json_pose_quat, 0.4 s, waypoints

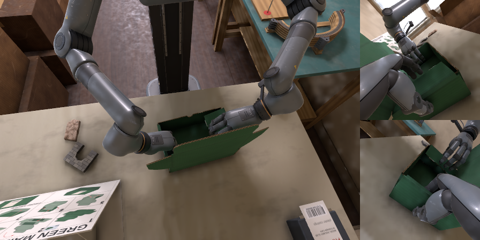R 569 -145 828, -1 4 -100, -9 100 5, 3, tips 17 35 124, 24 54 126, 6 55 124, -13 55 121. L 562 65 877, 1 -26 -96, -7 96 -26, 68, tips 17 -4 123, 27 -89 125, 6 -89 124, -16 -89 121. Base. Camera 827 -144 1520, -45 10 -89, 20 98 1
{"right": {"position": [0.569, -0.145, 0.828], "rotation": [0.002, 0.044, -0.999, -0.023], "gripper": 0.003, "thumb": [0.017, 0.035, 0.124], "index": [0.024, 0.054, 0.126], "middle": [0.006, 0.055, 0.124], "ring": [-0.013, 0.055, 0.121]}, "left": {"position": [0.562, 0.065, 0.877], "rotation": [0.003, -0.034, 0.991, -0.132], "gripper": 0.068, "thumb": [0.017, -0.004, 0.123], "index": [0.027, -0.089, 0.125], "middle": [0.006, -0.089, 0.124], "ring": [-0.016, -0.089, 0.121]}, "base": [0.000, 0.000, 0.000]}

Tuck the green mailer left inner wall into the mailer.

{"right": {"position": [0.568, -0.144, 0.829], "rotation": [0.001, 0.044, -0.999, -0.023], "gripper": 0.000, "thumb": [0.022, 0.071, 0.106], "index": [0.022, 0.030, 0.114], "middle": [0.006, 0.046, 0.119], "ring": [-0.013, 0.050, 0.118]}, "left": {"position": [0.562, 0.066, 0.877], "rotation": [0.003, -0.034, 0.990, -0.134], "gripper": 0.065, "thumb": [0.017, -0.005, 0.123], "index": [0.027, -0.087, 0.125], "middle": [0.006, -0.086, 0.124], "ring": [-0.016, -0.086, 0.121]}}
